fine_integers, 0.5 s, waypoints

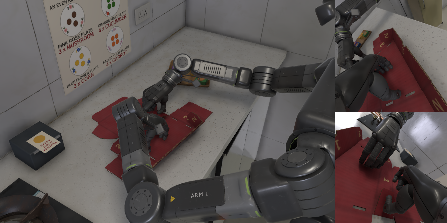R 594 -58 22, 10 28 -96, 21 93 29, 24, tips 16 20 106, 17 74 108, 6 43 75, -10 40 66, -21 39 59. L 502 45 17, 1 -1 -100, 4 100 -1, 63, tips 15 -8 124, 21 -85 125, 4 -87 125, -13 -87 121, -28 -89 109. Base. Camera 14 676 777, 45 -65 -62, -82 -57 0
59388,-5778,2203,3425,30237,4445,2414,1649,1966,10618,1662,7439,10754,636,4320,7465,-977,4008,6606,-2148,3902,5933,50151,4485,1710,672,31290,-98,6337,1541,-759,12418,2119,-8538,12534,430,-8654,12525,-1268,-8686,12147,-2788,-8928,10923,0,0,0

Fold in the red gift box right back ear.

59804,-8994,2547,2275,29725,3873,1572,1700,2431,10608,1789,6483,10757,637,4322,7474,-981,4020,6636,-2108,3903,5923,49990,4630,215,661,31415,257,6688,1438,-757,12517,2162,-8385,12541,224,-9458,12727,-1274,-8747,12146,-2787,-8926,10926,-1,7,1
